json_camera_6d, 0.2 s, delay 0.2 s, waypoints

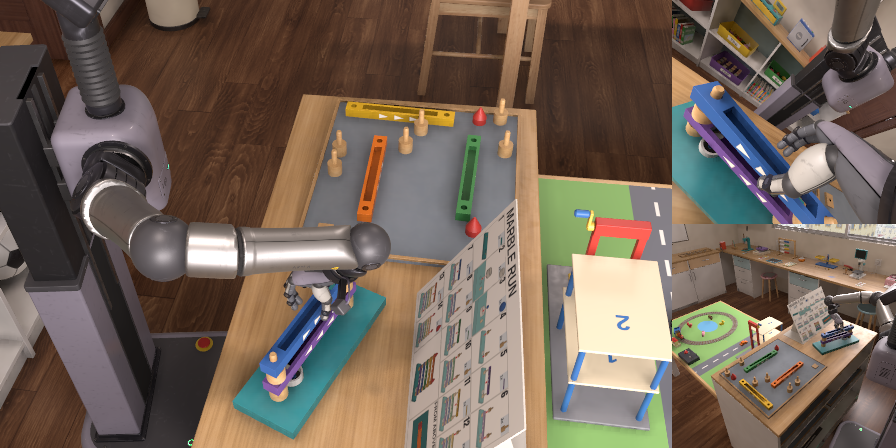R -44 140 1286, 1 73 68, -89 -30 34, 41, tips 14 12 105, 17 66 106, 3 65 106, -9 34 56. Base. Camera 1961, -3 -70 -71
{"arm": {"position": [-0.044, 0.140, 1.286], "rotation": [-0.459, 0.607, -0.649, -0.888, -0.304, 0.344], "gripper": 0.041, "thumb": [0.014, 0.012, 0.105], "index": [0.017, 0.066, 0.106], "middle": [0.003, 0.065, 0.106], "ring": [-0.009, 0.034, 0.056]}, "base": [0.000, 0.000, 0.000]}

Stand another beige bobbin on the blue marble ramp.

{"arm": {"position": [-0.046, 0.129, 1.264], "rotation": [-0.465, 0.610, -0.641, -0.885, -0.312, 0.345], "gripper": 0.044, "thumb": [0.013, 0.010, 0.105], "index": [0.020, 0.068, 0.105], "middle": [0.005, 0.067, 0.105], "ring": [-0.009, 0.034, 0.056]}, "base": [0.000, 0.000, -0.001]}
